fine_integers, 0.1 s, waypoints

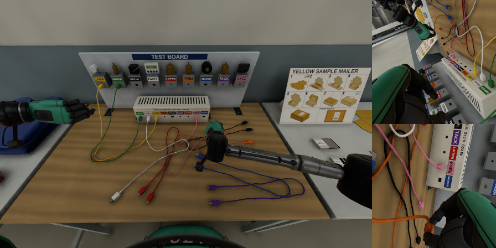R 478 -158 99, 38 -69 -62, 85 53 -7, 3, tips 16 34 124, 16 59 125, 7 45 63, -10 43 56, -22 42 51. L 488 366 244, 88 -29 -37, 33 94 6, 12, tips 16 -28 124, 15 -66 125, 7 -43 74, -10 -40 66, -22 -39 59. Base. Head 0 43. Camera 110 0 565, 69 0 -73, 0 -100 0
47829,-15822,9888,10899,20457,-6132,333,1562,3379,12405,1626,5930,12540,676,4493,6281,-1007,4275,5624,-2218,4192,5107,48768,36613,24424,3732,19211,-1616,1197,1550,-2771,12403,1526,-6593,12547,659,-4343,7364,-966,-4006,6582,-2156,-3946,5923,0,0,0,-4,7521

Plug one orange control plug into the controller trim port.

48965,-7866,10094,7697,21544,-4437,0,1916,6054,11292,2058,3277,11331,672,4493,6269,-1054,4213,5746,-2185,4194,5095,48798,36639,24422,3679,19264,-1557,1201,1568,-2768,12402,1561,-6639,12479,651,-4357,7289,-969,-3998,6579,-2134,-3943,5896,-5,-51,-1,-16,7465
